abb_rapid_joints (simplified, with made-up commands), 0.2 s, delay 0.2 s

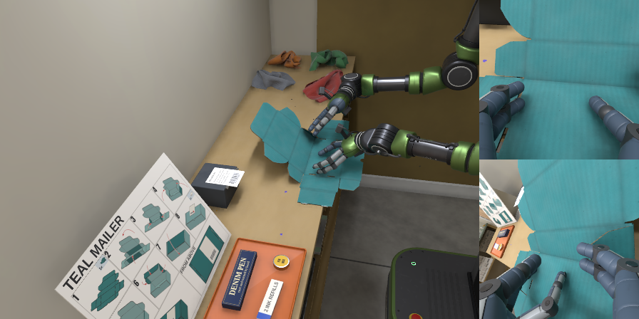R joints 6 2 81 91 -84 45, 558 -57 941, 54 68 -51, 33 -72 -61, 46, tips 0 -32 146, 12 30 146, -12 33 147. L joints -27 -12 95 31 -25 74, 529 39 881, 83 8 -55, 4 -100 -9, 82, tips 0 47 146, 12 -52 147, -12 -51 146. Torso joints 725. Base. Camera 388 1133 1674, 30 -76 -58, -95 -30 -10
T_ROB_R: MoveAbsJ [5.7,1.7,80.5,91.2,-84.3,44.7], v10, fine, tool0;
T_ROB_R: g_MoveTo 46.2;
T_ROB_R: Set_thumb [0.0,-31.6,145.9];
T_ROB_R: Set_index [11.5,30.3,146.4];
T_ROB_R: Set_middle [-11.5,33.2,147.3];
T_ROB_L: MoveAbsJ [-26.6,-12.4,94.8,30.8,-25.1,73.9], v10, fine, tool0;
T_ROB_L: g_MoveTo 81.5;
T_ROB_L: Set_thumb [0.0,47.2,145.5];
T_ROB_L: Set_index [11.5,-51.6,146.7];
T_ROB_L: Set_middle [-11.5,-51.3,146.4];
Set_torso [725.4];
Set_base [0.0,0.0,0.0];

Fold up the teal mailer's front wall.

T_ROB_R: MoveAbsJ [5.8,-9.5,94.5,92.6,-73.5,56.2], v300, fine, tool0;
T_ROB_R: g_MoveTo 45.2;
T_ROB_R: Set_thumb [0.0,-31.5,145.9];
T_ROB_R: Set_index [11.5,29.9,146.4];
T_ROB_R: Set_middle [-11.5,31.1,146.3];
T_ROB_L: MoveAbsJ [-20.8,-5.6,97.4,30.6,-52.9,85.0], v150, fine, tool0;
T_ROB_L: g_MoveTo 91.5;
T_ROB_L: Set_thumb [0.0,56.6,145.5];
T_ROB_L: Set_index [11.5,-52.6,146.8];
T_ROB_L: Set_middle [-11.5,-52.1,146.5];
